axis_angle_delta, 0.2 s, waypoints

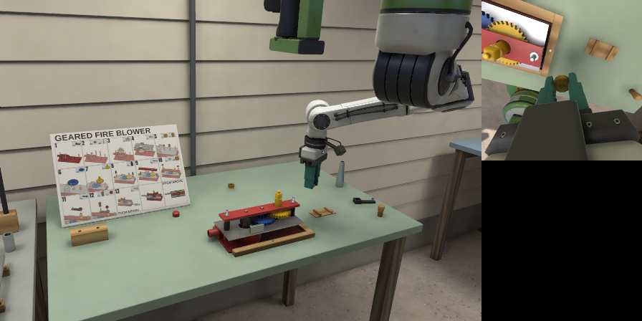R 736 -118 152, 0 0 -100, 49 -87 0, 24. Base. Camera -155 572 609, 85 -41 -33, -43 -90 4

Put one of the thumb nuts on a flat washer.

position: 0.2 9.8 2.0; rotation: 0.00 0.00 1.00 13.3; gripper: 1.5
base: 0.0 0.0 0.0
